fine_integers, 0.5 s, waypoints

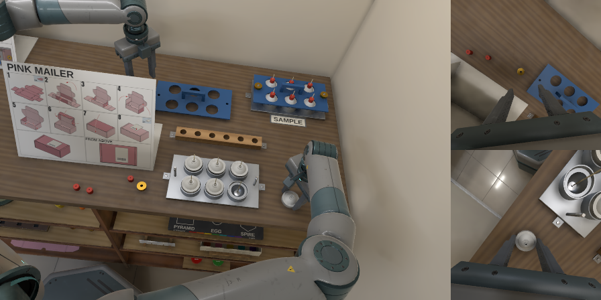R 710 -417 20, 0 0 -100, 50 87 0, 55. L 732 202 131, 0 0 -100, 97 -26 0, 67. Base. Camera 171 -388 950, 50 22 -84, 55 -83 12
70987,-41747,1992,8148,30329,-25,5467,73237,20196,13145,-24934,-19072,-3,6676,0,0,0

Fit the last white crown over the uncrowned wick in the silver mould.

69741,-39549,11441,7608,30497,107,4486,73216,20190,13166,-24936,-19075,-9,6676,-9,8,2
